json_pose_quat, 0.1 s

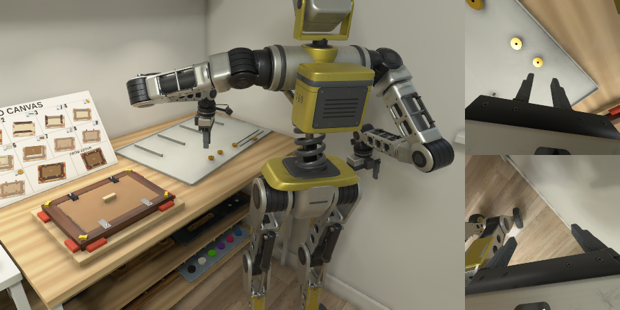R 113 -308 -15, -1 -20 -98, 11 -97 20, 110. L 319 279 88, -1 0 -100, -96 29 1, 35. Base. Camera -826 439 637, 86 -20 -46, -21 -98 4
{"right": {"position": [0.113, -0.308, -0.015], "rotation": [0.100, 0.993, 0.053, -0.013], "gripper": 0.110}, "left": {"position": [0.319, 0.279, 0.088], "rotation": [0.003, 0.596, -0.803, -0.003], "gripper": 0.035}, "base": [0.000, 0.000, 0.000]}

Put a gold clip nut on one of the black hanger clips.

{"right": {"position": [0.112, -0.308, -0.015]}, "left": {"position": [0.328, 0.261, 0.069], "rotation": [0.001, 0.605, -0.796, 0.000]}, "base": [0.000, 0.000, 0.001]}
